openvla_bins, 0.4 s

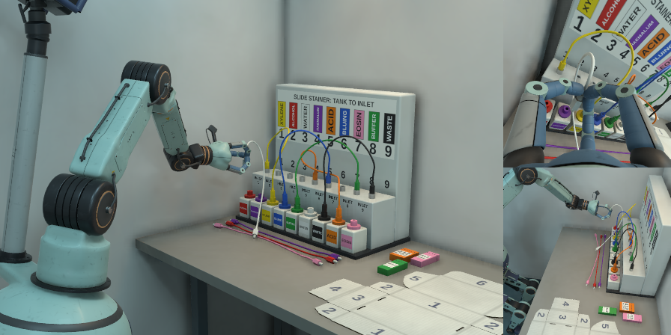R -10 -37 1997, 82 0 57, 57 16 -81, 2, tips 0 -14 133, 2 2 132, -8 7 131. Base. Camera 610, 0 -98 -21

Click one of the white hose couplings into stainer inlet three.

176 129 138 128 128 128 0 128 128 128 128 128 128 128 128 128 128 128 128
